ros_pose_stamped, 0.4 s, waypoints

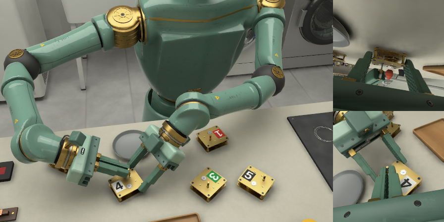R 583 -326 848, 23 86 -45, 97 -26 0, 4. L 591 -297 823, 24 -73 -64, 95 31 0, 60. Camera 1077 -355 1478, -71 19 -67, 26 97 0
right_pose: {position: {x: 0.5831, y: -0.3263, z: 0.8479}, orientation: {x: -0.676, y: -0.517, z: -0.416, w: 0.320}}
right_gripper: {position: 0.0035}
left_pose: {position: {x: 0.5907, y: -0.2973, z: 0.8231}, orientation: {x: 0.531, y: 0.734, z: -0.246, w: 0.344}}
left_gripper: {position: 0.0597}

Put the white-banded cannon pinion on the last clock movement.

right_pose: {position: {x: 0.5833, y: -0.3265, z: 0.8445}, orientation: {x: -0.678, y: -0.515, z: -0.416, w: 0.320}}
right_gripper: {position: 0.0000}
left_pose: {position: {x: 0.5908, y: -0.2974, z: 0.8233}, orientation: {x: 0.532, y: 0.734, z: -0.244, w: 0.344}}
left_gripper: {position: 0.0547}
